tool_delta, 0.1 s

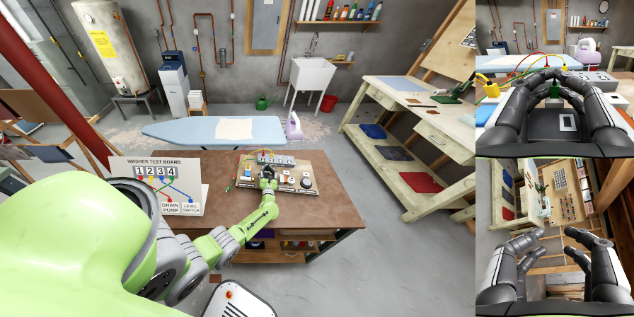R 733 207 143, 80 10 59, 21 -97 -12, 30, tips 18 -23 147, 18 23 147, -18 23 147, -18 -23 147. L 171 688 591, 11 -3 99, 99 3 -11, 0, tips 19 4 146, 18 -5 147, -18 -13 145, -18 13 146. Base. Head 29 46. Camera 774, 0 72 70, 100 0 0

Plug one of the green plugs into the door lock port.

R501499503500500500500t500500499i500500500m500499500r500500500 L498499500500498500500t500469479i500543466m500541472r500459471 B500500500
